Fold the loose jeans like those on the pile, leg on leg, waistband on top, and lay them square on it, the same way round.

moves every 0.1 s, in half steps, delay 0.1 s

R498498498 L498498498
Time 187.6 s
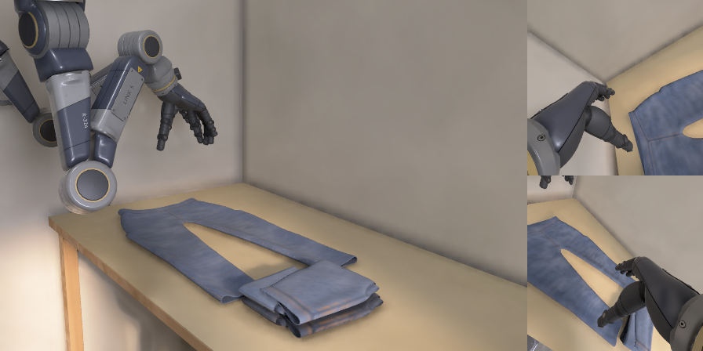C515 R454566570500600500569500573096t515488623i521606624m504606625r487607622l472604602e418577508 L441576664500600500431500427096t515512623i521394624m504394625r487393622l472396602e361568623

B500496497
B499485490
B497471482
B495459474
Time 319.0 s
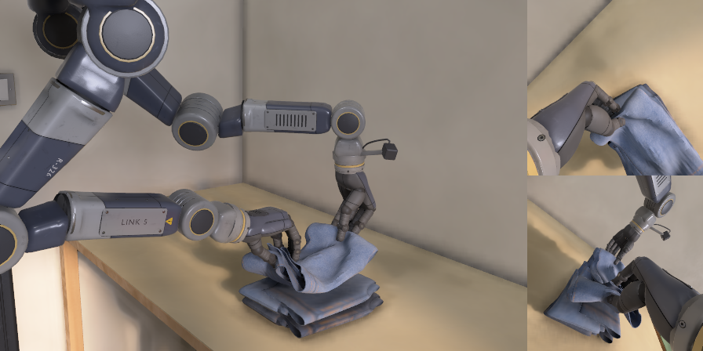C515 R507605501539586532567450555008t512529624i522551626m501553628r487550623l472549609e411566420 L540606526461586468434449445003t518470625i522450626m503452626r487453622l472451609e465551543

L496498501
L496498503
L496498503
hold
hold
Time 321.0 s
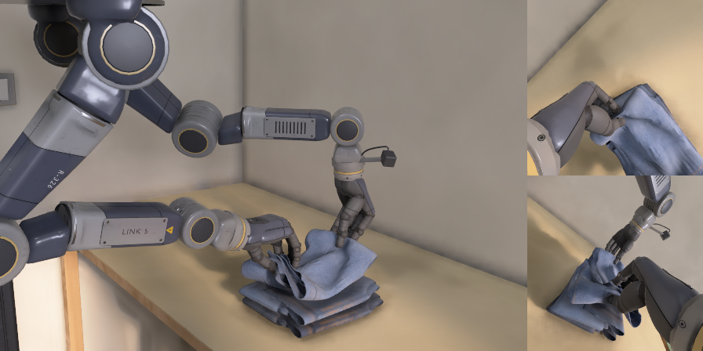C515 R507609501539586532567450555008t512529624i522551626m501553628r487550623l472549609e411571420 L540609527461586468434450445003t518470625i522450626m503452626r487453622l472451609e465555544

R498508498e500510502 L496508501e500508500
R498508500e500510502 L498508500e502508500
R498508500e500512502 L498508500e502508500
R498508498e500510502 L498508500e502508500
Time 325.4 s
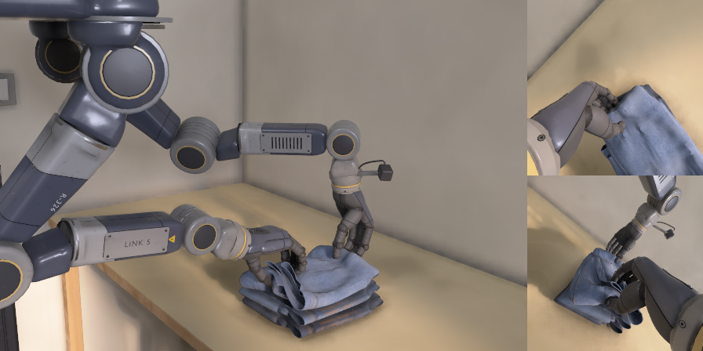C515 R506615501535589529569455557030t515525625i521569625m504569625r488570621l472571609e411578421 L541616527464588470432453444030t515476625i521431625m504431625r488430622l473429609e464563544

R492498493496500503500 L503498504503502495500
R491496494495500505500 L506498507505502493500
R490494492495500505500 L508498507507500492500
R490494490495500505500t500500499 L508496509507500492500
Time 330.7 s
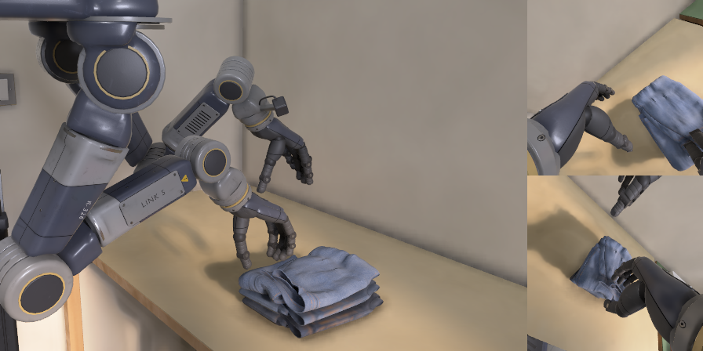C515 R498604494504600503577495564044t515518624i521576625m504577625r488577621l472579609e425587429 L510579531500600500420500440096t515512623i521394624m504394625r488393621l472395602e443579553

R505518505495500505500
R500520502497500505500
R500514500
hold
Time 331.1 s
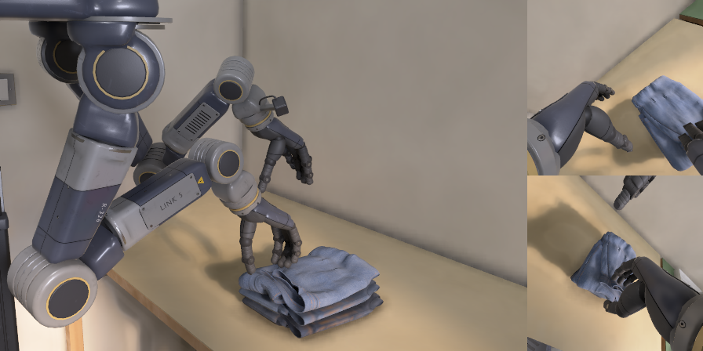C515 R499608495500600500577500564045t515517624i521576625m504577625r488577621l472579609e428588430 L510579531500600500420500440096t515512623i521394624m504394625r488393621l472395602e443579553

hold
hold
R498500498
R496506499
R496510499
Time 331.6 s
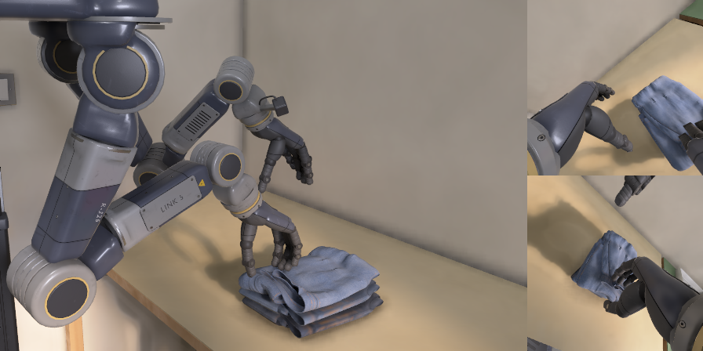C515 R500608495500600501577500564045t515517624i521576625m504577625r488577621l472579609e427588430 L510579531500600500420500440096t515512623i521394624m504394625r488393621l472395602e443579553

R496510499
R496510499
R498510498
R498510498e489494504
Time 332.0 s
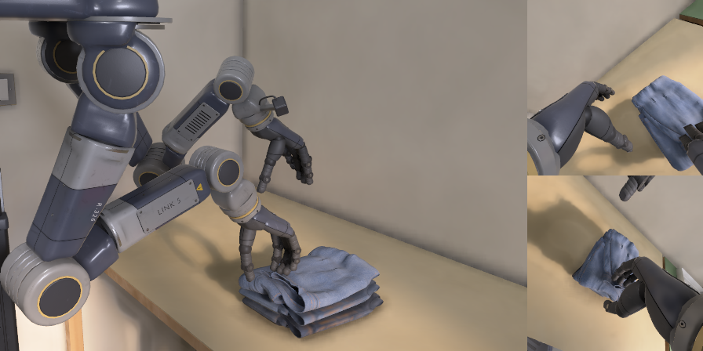C515 R499611495500600500577500564045t515517624i521576625m504577625r488577621l472579609e425587429 L510579531500600500420500440096t515512623i521394624m504394625r488393621l472395602e443579553

R496510499
R495512497
R497512496
R498510498
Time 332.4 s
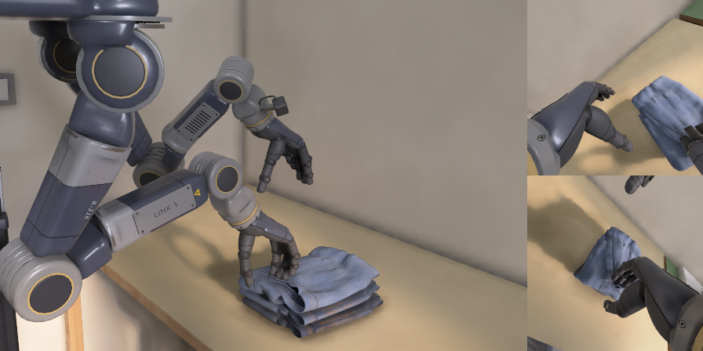C515 R499614494500600501577500564045t515517624i521576625m504577625r488577621l472579609e422586429 L510579531500600500420500440096t515512623i521394624m504394625r488393621l472395602e443578553

R496510499
R496512499
R495512497498500500500
R497510496
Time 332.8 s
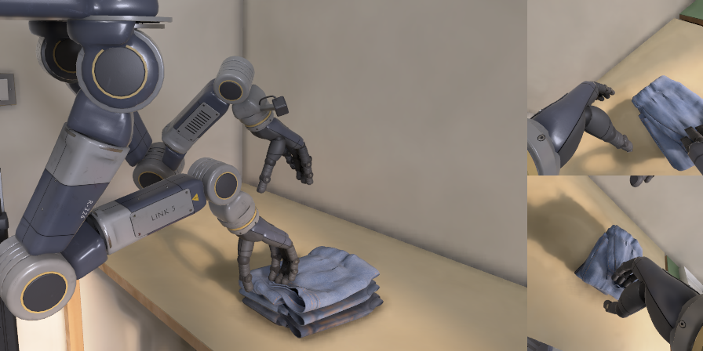C515 R498616494500600500577500564045t515517624i521576625m504577625r488577621l472579609e421585429 L510579531500600500420500440096t515512623i521394624m504394625r488393621l472395602e443578553

R498506498
Ri500501501
R500498498
hold
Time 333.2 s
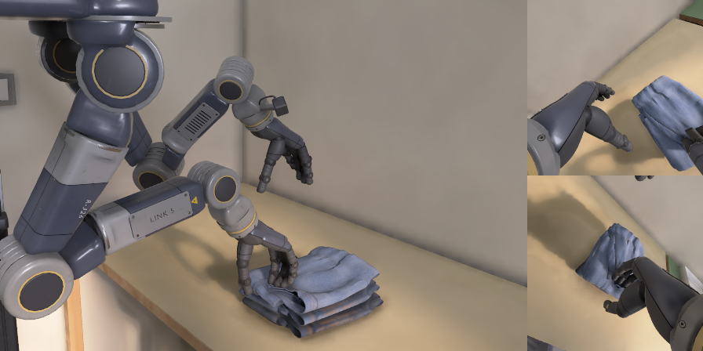C515 R498616494500600500577500564045t515517624i521577626m504577625r488577621l472579609e421585429 L510579531500600500420500440096t515512623i521394624m504394625r488393621l472395602e443578553

Rm500499501
hold
R498500500
Ri500500499
R498494498t500492500i500509499m500508500r500508500l500508500
R498480498502500498500t500484500i500520499m500519500r500516500l501513499
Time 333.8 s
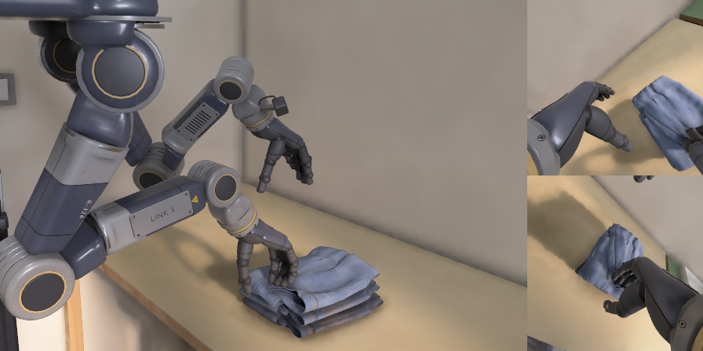C515 R498616494500600500577500564045t515517624i521577625m504577626r488578621l472580609e421585429 L510579531500600500420500440096t515512623i521394624m504394625r488393621l472395602e443578553

R500468498t500477500i501530498m500527499r500521500l501517496
R500460498504500497500t500480499i500519499m501533496r500521500l501513495
R500458498504502497500t500487498i500506500m500515499l499511494
R501456496502502498500i499500500m500501500
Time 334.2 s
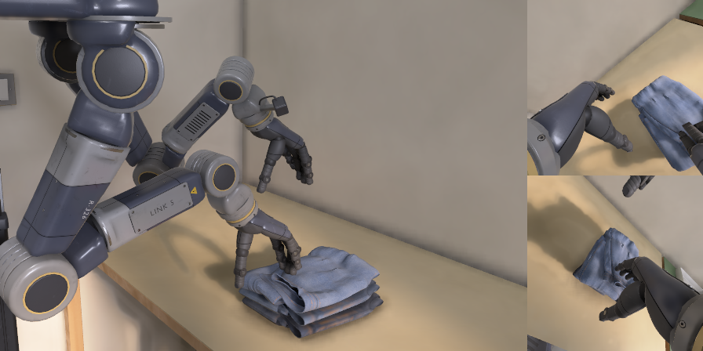C515 R498609494502600502577497564096t515491624i521606624m504611624r488604622l473599605e423586429 L510579531500600500420500440096t515512623i521394624m504394625r488393621l472395602e443578553

R508456488502500498500
R516456478502500498500i500501500m500496501
R526456470502502498500
R533456462502502498500
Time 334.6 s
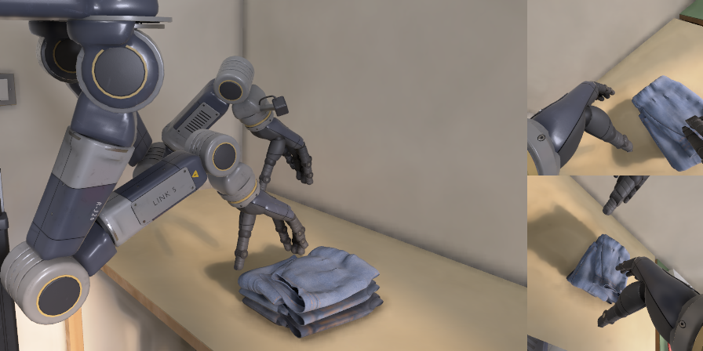C515 R502598489504600503578495563096t515488623i521605624m504607625r488607622l472601604e428588431 L510579531500600500420500440096t515512623i521394624m504394625r488393621l472395602e443578553

R536460458502502498500
R538462457502502498500
R537466460502502498500
R535470460502502498500
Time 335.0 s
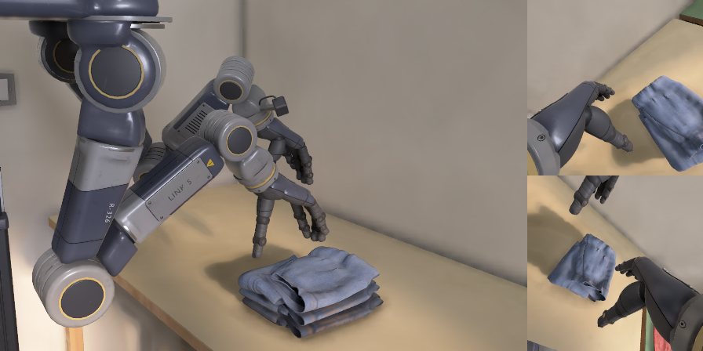C515 R510590481506600504579493562096t515488623i521604625m504606626r488607622l472601604e437591434 L510579531500600500420500440096t515512623i521394624m504394625r488393621l472395602e443578553

R533472461502502498500
R531476463502502498500
R530480465
R528482470502502498500
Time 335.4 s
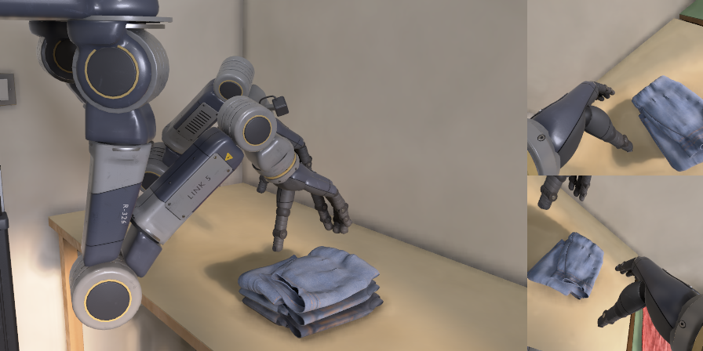C515 R518585473507600505579491560096t515488623i521604625m504606626r488607622l472601604e447592436 L510579531500600500420500440096t515512623i521394624m504394625r488393621l472395602e443578553

R525486472
R521488475
R514492481
hold
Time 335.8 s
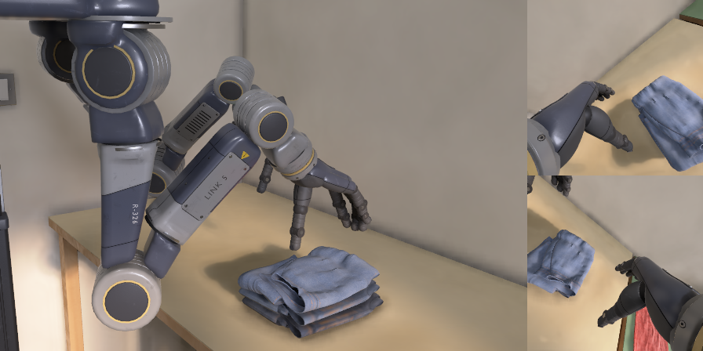C515 R524582467508599506580490560096t515488623i521604625m504606626r488607622l472601604e453593436 L510579531500600500420500440096t515512623i521394624m504394625r488393621l472395602e443578553

R500498498
hold
hold
hold
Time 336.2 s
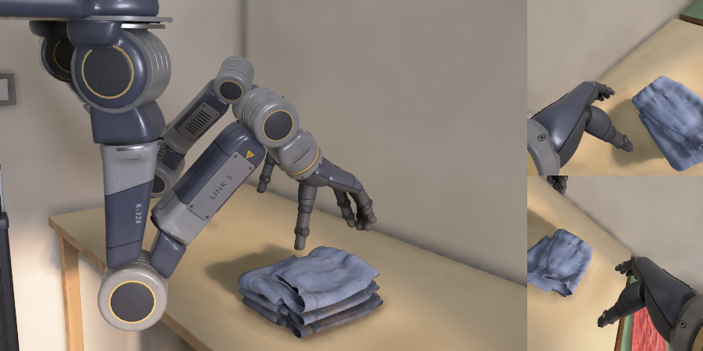C515 R524582467508599506580490560096t515488623i521604625m504606626r488607622l472601604e454593436 L510579531500600500420500440096t515512623i521394624m504394625r488393621l472395602e443578553

hold
hold
hold
hold
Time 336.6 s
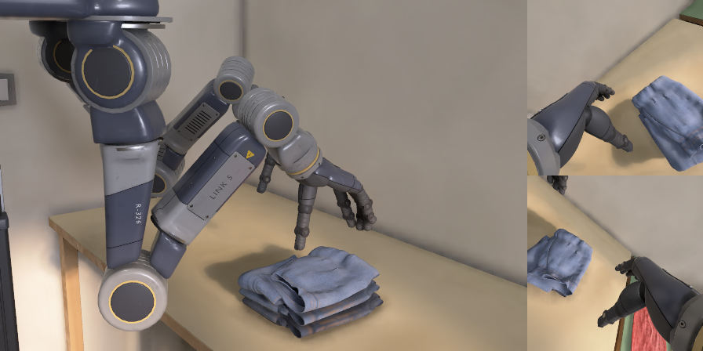C515 R524582467508599506580490560096t515488623i521604625m504606626r488607622l472601604e454593436 L510579531500600500420500440096t515512623i521394624m504394625r488393621l472395602e443578553

hold
hold
hold
hold
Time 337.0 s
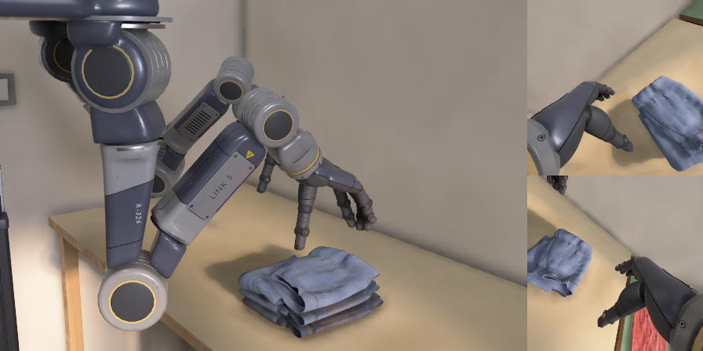C515 R524582467508599506580490560096t515488623i521604625m504606626r488607622l472601604e454593436 L510579531500600500420500440096t515512623i521394624m504394625r488393621l472395602e443578553

done
